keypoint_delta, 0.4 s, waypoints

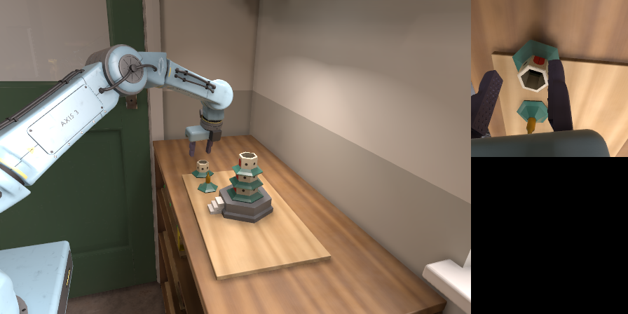R -72 379 956, -13 97 20, 83 0 55, 49. Camera 464, 2 39 92, 100 -6 0

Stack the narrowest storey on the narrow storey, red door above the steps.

R506537480
